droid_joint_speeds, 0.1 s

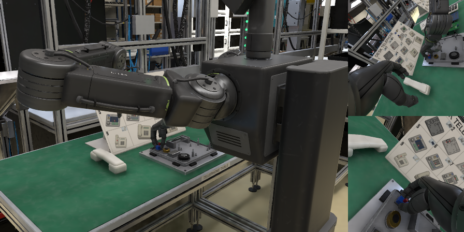R joints 93 30 -116 118 40 -71 103, 478 -59 39, 0 -1 -100, 100 3 0, 11, tips 13 27 105, 20 51 106, 6 50 107, -9 36 47, -18 35 43. L joints 121 67 -108 133 89 -57 28, 420 162 232, 0 0 -100, -76 65 0, 52, tips 13 -7 105, 20 -71 105, 5 -72 105, -8 -34 55, -18 -33 50. Torso joints 755. Base. Camera -361 742 506, 66 -69 -29, -72 -69 0

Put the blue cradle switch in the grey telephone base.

[0.03, 0.00, 0.03, 0.01, 0.04, -0.02, -0.02, 0.83, 0.000, -0.011, -0.003, 0.001, 0.009, -0.001, 0.000, 0.011, -0.001, 0.000, 0.000, 0.000, 0.000, 0.000, 0.000, 0.00, 0.00, 0.00, 0.01, 0.00, 0.00, 0.00, 0.35, 0.000, 0.000, 0.000, 0.000, 0.000, 0.000, 0.000, 0.000, 0.000, 0.000, 0.000, 0.000, 0.000, 0.000, 0.000, 0.000, 0.000, 0.000, 0.00]
